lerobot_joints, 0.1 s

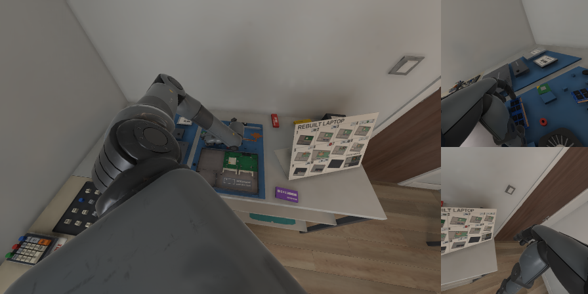R joints 59 75 -26 98 -108 87 -148, 582 -241 495, 0 0 -100, 100 0 0, 96, tips 17 -13 122, 29 106 123, 6 107 125, -18 107 121. L joints 48 66 -95 93 63 -91 -172, 408 478 41, 1 26 -97, 70 -69 -17, 36, tips 17 -11 114, 27 -82 115, 6 -44 67, -13 -40 58. Torso joints 805. Base. Head 48 55. Camera 100 53 729, 39 43 -82, 74 -68 0
{"right_j1.pos": 58.7, "right_j2.pos": 74.6, "right_j3.pos": -26.5, "right_j4.pos": 98.5, "right_j5.pos": -107.6, "right_j6.pos": 87.1, "right_j7.pos": -148.3, "right_grip.pos": 100, "right_thumb_x.pos": 16.8, "right_thumb_y.pos": -12.7, "right_thumb_z.pos": 121.9, "right_index_x.pos": 29.1, "right_index_y.pos": 106.0, "right_index_z.pos": 123.5, "right_middle_x.pos": 5.6, "right_middle_y.pos": 107.0, "right_middle_z.pos": 124.6, "right_ring_x.pos": -18.0, "right_ring_y.pos": 106.8, "right_ring_z.pos": 121.1, "left_j1.pos": 48.3, "left_j2.pos": 66.1, "left_j3.pos": -95.4, "left_j4.pos": 93.0, "left_j5.pos": 63.0, "left_j6.pos": -91.2, "left_j7.pos": -172.0, "left_grip.pos": 37, "left_thumb_x.pos": 16.8, "left_thumb_y.pos": -10.8, "left_thumb_z.pos": 114.3, "left_index_x.pos": 27.0, "left_index_y.pos": -81.9, "left_index_z.pos": 114.6, "left_middle_x.pos": 5.6, "left_middle_y.pos": -44.1, "left_middle_z.pos": 66.6, "left_ring_x.pos": -13.3, "left_ring_y.pos": -40.2, "left_ring_z.pos": 58.3, "t1.pos": 805.2, "forward.pos": 0.0, "left.pos": 0.0, "turn_left.pos": 0.0, "pan.pos": 47.5, "tilt.pos": 54.7}

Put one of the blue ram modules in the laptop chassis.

{"right_j1.pos": 58.8, "right_j2.pos": 74.4, "right_j3.pos": -26.6, "right_j4.pos": 98.4, "right_j5.pos": -107.7, "right_j6.pos": 87.2, "right_j7.pos": -148.3, "right_grip.pos": 100, "right_thumb_x.pos": 16.8, "right_thumb_y.pos": -12.7, "right_thumb_z.pos": 121.9, "right_index_x.pos": 29.1, "right_index_y.pos": 105.9, "right_index_z.pos": 123.5, "right_middle_x.pos": 5.6, "right_middle_y.pos": 107.0, "right_middle_z.pos": 124.6, "right_ring_x.pos": -18.0, "right_ring_y.pos": 106.8, "right_ring_z.pos": 121.1, "left_j1.pos": 49.0, "left_j2.pos": 67.3, "left_j3.pos": -95.0, "left_j4.pos": 94.5, "left_j5.pos": 63.5, "left_j6.pos": -92.5, "left_j7.pos": -172.2, "left_grip.pos": 22, "left_thumb_x.pos": 17.3, "left_thumb_y.pos": -19.6, "left_thumb_z.pos": 113.4, "left_index_x.pos": 26.3, "left_index_y.pos": -71.2, "left_index_z.pos": 113.1, "left_middle_x.pos": 5.6, "left_middle_y.pos": -44.1, "left_middle_z.pos": 64.1, "left_ring_x.pos": -13.3, "left_ring_y.pos": -41.2, "left_ring_z.pos": 56.7, "t1.pos": 805.2, "forward.pos": 0.0, "left.pos": 0.0, "turn_left.pos": 0.0, "pan.pos": 47.4, "tilt.pos": 54.7}
